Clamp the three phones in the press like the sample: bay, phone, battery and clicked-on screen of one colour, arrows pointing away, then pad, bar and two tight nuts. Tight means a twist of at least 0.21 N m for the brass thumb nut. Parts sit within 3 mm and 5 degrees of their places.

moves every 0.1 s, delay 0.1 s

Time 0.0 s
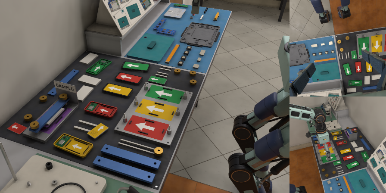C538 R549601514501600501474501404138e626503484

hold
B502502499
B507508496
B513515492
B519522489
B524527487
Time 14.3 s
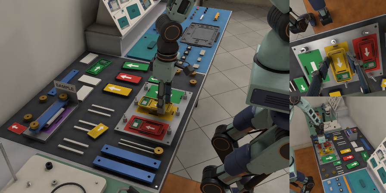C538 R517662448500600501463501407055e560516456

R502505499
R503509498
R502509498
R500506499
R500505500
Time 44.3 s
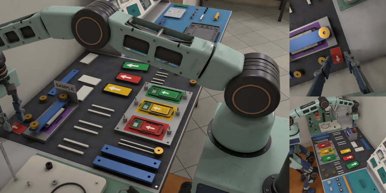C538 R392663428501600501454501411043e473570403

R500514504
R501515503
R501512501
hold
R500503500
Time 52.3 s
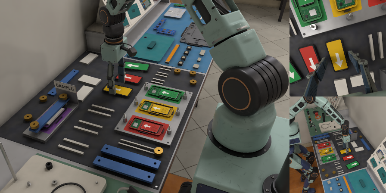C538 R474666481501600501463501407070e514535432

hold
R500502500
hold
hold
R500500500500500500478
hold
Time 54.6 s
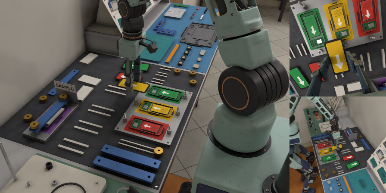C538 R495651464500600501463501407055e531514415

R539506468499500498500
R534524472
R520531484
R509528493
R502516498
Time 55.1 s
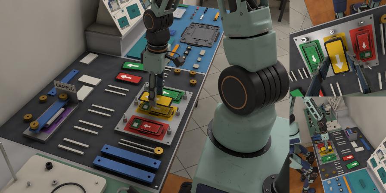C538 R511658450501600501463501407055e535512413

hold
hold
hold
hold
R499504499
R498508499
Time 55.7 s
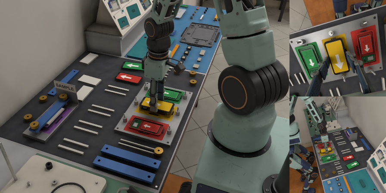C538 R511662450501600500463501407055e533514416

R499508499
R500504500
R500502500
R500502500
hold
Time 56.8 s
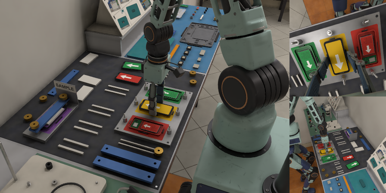C538 R511665449501600500463501407061e531516418

hold
R500496500
R500493500499500501472
R500495500
R500498501500500500500
hold
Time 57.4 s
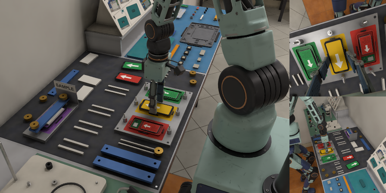C538 R511663449500600500463500407052e533515417

hold
hold
hold
R500502500
R500504500
R500505500
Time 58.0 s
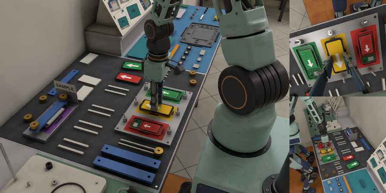C538 R511663449501600500463500407033e532515417

R499505500
R499505500
hold
R500501500
R500496500
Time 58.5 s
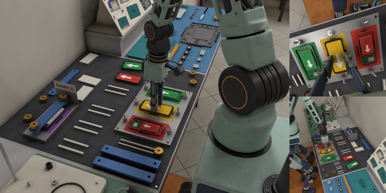C538 R511664449501600500463500407033e532515417

hold
R500497500
hold
hold
R498486503
R494473509500500500535
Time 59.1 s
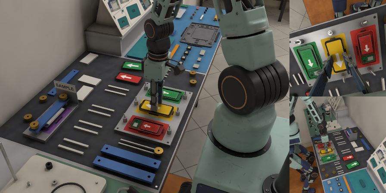C538 R511662449501600500463500407033e533513415

R486475526
R477486543
R472496553
R472502553
R472506553e488527534
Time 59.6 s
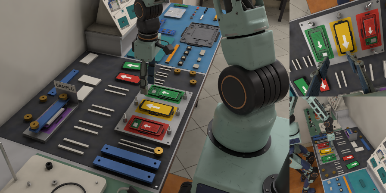C538 R500653469501600499463500407068e530519422

R471508554e488531535
R472510552e485533532
R474512550501499501500e484536529
R480516538
R488517524501500501500
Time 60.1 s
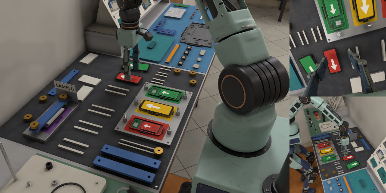C538 R487657494502600499464500407068e524534437

R494511511
hold
hold
hold
R501507501
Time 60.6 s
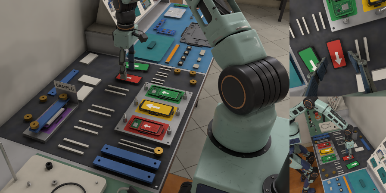C538 R483662501501600500464500407068e521541442

R503513501501500500500
R503515501
R501512500
R500507500
hold
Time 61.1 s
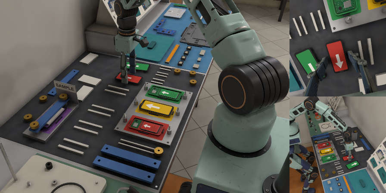C538 R484668501501600500464501407068e520543443

hold
R499500500500500500478
hold
R500500500
hold
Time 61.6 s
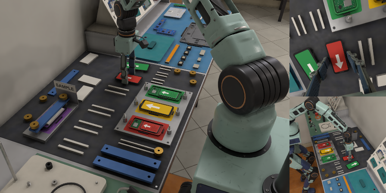C538 R484668501501600500464501407054e520544443

hold
hold
R500500500500500500492
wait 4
R500485498
R501471494
R504465479
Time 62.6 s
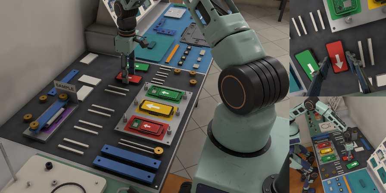C538 R484666501501600500464501407052e521542442

R509470463
R512477451
R513488446
R513497444
R514500444
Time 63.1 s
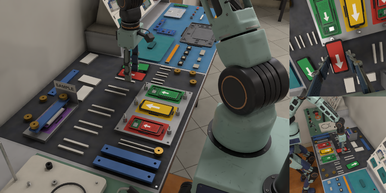C538 R489652481500600501464501407052e526523427

R515501443
R514501444
R513502445
R514504444499500499500
R514509446
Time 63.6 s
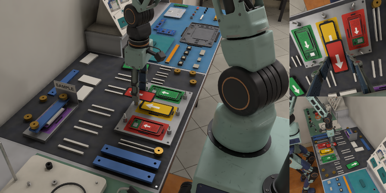C538 R496653450500600501464501407052e531512410

R513514448
R509519463
R506521480
R502514493
hold
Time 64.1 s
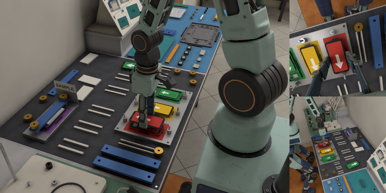C538 R502662427501600501464501407052e527511405

hold
hold
hold
hold
R498504500
R497507499500500501500
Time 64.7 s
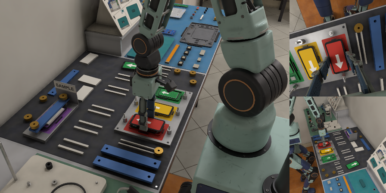C538 R502663427501600500464501407052e527511406

R497507499
R499504500
R500503500
R500502500
R500502500
hold
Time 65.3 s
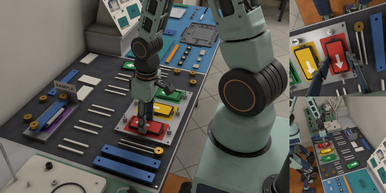C538 R501665427500600500464500407052e525513407

hold
R500502500500500500514
R500502500500500500506
hold
hold
hold
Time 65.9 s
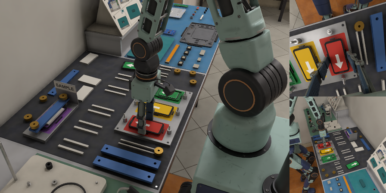C538 R501665427500600500464500407059e525513408

hold
R501495500
R501492499500500499472
R500494499
hold
hold
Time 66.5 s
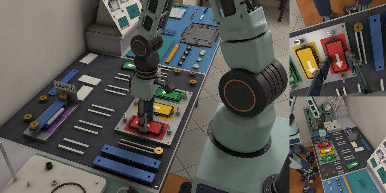C538 R501663427501600500464501407045e526512406

hold
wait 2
R500501500
R500503500
R500505500
R500505500
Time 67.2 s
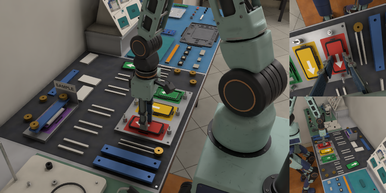C538 R501664427501600500464501407031e525512406

R500505500
hold
R500500500
R501496500
R501496500
R500497500
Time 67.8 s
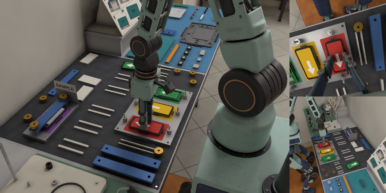C538 R501663427501600500464501407031e526512406

hold
hold
R499486503
R498473510500499500537
R497474529500498501500
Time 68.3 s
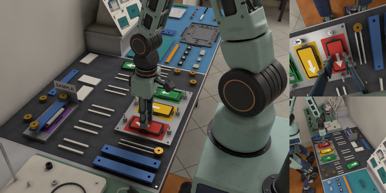C538 R501661427501600500464501407031e528510404

R494483549500498500500
R493493559500498500500
R493499559500497500500
R493502561
R492503561500498500500
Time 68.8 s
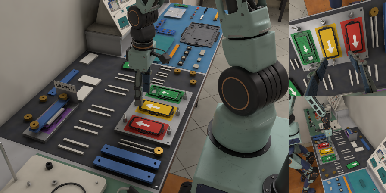C538 R498652451500600500468500405068e532512412

R493504560501497500500
R493504559501497500500
R493504559501498500500
R493504560502498501500
R493504559502497501500
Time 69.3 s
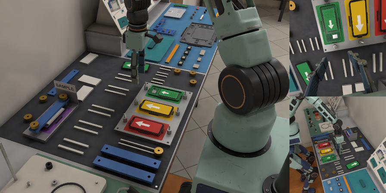C538 R494654488501600499473499404068e528528434

R493505560
R492508560501498500500
R493510557501497500500
R495513544
R497515526502499501500
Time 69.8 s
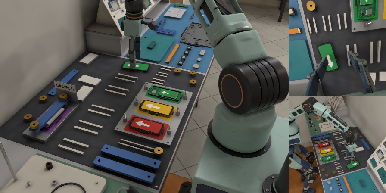C538 R490658519501600499478499403068e525552450

R498510513
hold
hold
hold
R499500500500500500500
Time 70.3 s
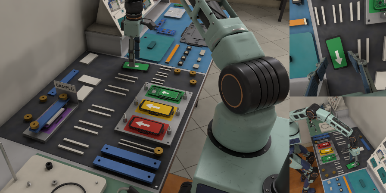C538 R490662524500600501478501402068e525555452

hold
R501503500500500500504
R504507500
R505510500500500499500
R502510500
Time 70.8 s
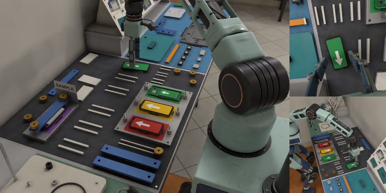C538 R490663524500600501478501402072e525556452

R500508500
R500507500
R500506500
R500505500
hold
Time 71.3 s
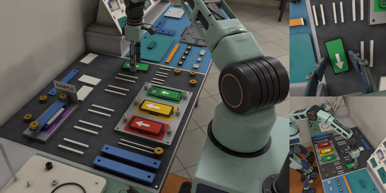C538 R491668524501600500478501402072e524558453

R501501500
hold
R500500500
hold
R500500500500500500478
hold
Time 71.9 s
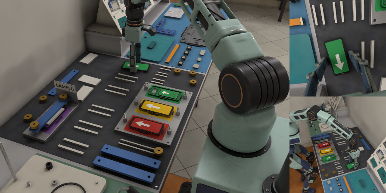C538 R491668524501600500478501402072e524559453

hold
hold
hold
hold
R500500500500500500492
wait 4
R503489493
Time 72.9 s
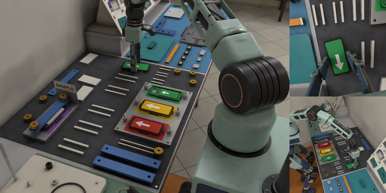C538 R491668524501600500478501402056e525558453

R508478484500501500500
R517474469500503500500
R526480455499504500500
R530483448499504500500
R531484446499504499500
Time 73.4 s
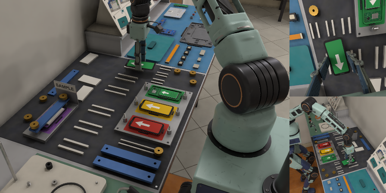C538 R498659511501600501475501403056e529540445

R531486445499504499500
R531489445499504499500
R531498446499504499500
R528510451498504499500
R519521467498503499500
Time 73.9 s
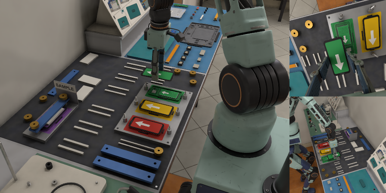C538 R515653482501600502467502405056e538519426

R510525484499502499500
R503517495
R501506499500501500500
hold
hold
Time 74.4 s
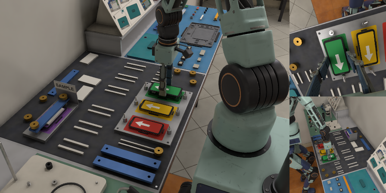C538 R520662473502600501464501407056e538519427

R499504499
R498507498
R499506499500500501500
R499504500
R500503500
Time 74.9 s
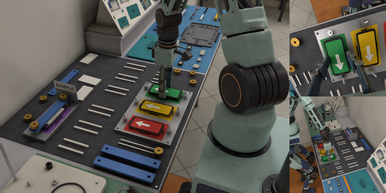C538 R520664472501600501464501407056e538520428

R500502500
hold
hold
R500502500500500500515
R500501500500500500506
hold
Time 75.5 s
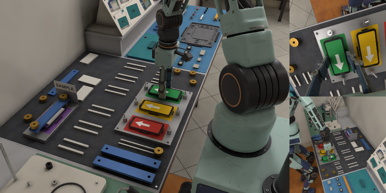C538 R520665472501600501464501407057e538521429

R500501500
hold
hold
hold
R500496500
R499492500499500500472
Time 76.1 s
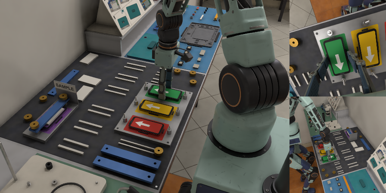C538 R520665472501600500464501407063e538521429

hold
R500498501
hold
hold
hold
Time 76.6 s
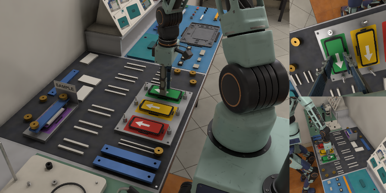C538 R520663472501600500464500407035e538520428

hold
R500502500
R500504500
R500505500
R500505500
R500506500
R500505500
R500501500
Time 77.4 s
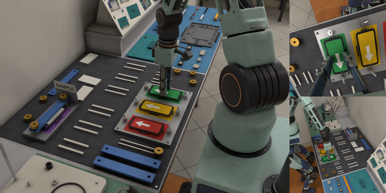C538 R520664472501600500464500407035e538521429

R500496500
R500496500
hold
hold
R497486501500497500500
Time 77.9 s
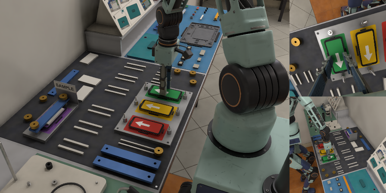C538 R520663472501600500464500407035e538520428

R491474502500492500540
R474475508500483500540
R456487514500475500540
R447497518500471500540
R446503517500470500540
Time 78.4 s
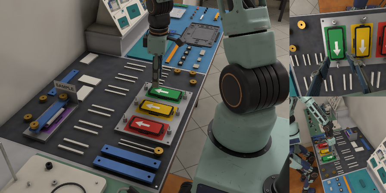C538 R506654477501600500492500400067e535520427

R445506517500470501528
R445508517500471501500
R447509517500471501500
R447509518501471501500
R447509518501471501500
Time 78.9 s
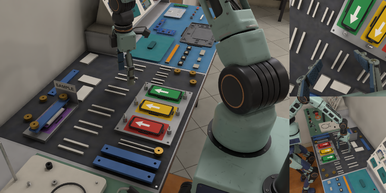C538 R477657486501600499547498412102e523536438

R447508518501471501500
R446509518501471501500
R449509517501472501500
R459510514501477501500
R473509509501484501500
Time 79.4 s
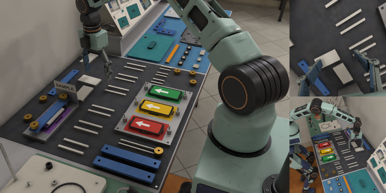C538 R449662496502600499586498448102e508559445

R486505505501491502500
R496502502
hold
R500500500
R500501501
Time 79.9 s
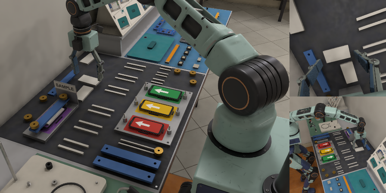C538 R443664497501600500591499458102e507563445

R501506502
R501512504501500499500
R501514503
R500512500
R500507500
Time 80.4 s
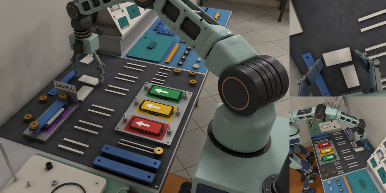C538 R444668498501600501591499458102e506566446

hold
R500500500
hold
R500500500500500500478
R500500500
hold
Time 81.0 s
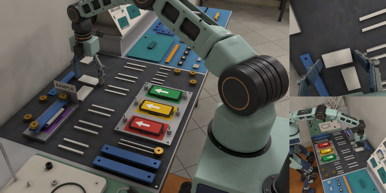C538 R444670498501600501591499458097e505567446

hold
hold
hold
R500500500500500500491
hold
